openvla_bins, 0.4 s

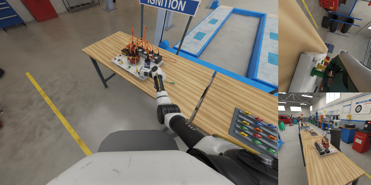R 33 -194 852, -9 -49 87, -100 7 -6, 0, tips 15 39 104, 19 54 109, 7 45 63, -10 43 56, -22 42 51. Base. Head -1 55. Camera 664, 0 -56 -83

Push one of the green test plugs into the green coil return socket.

127 127 130 128 128 128 0 128 128 128 128 128 128 128 128 128 128 128 128 128 128 128 128 128 128 128 128
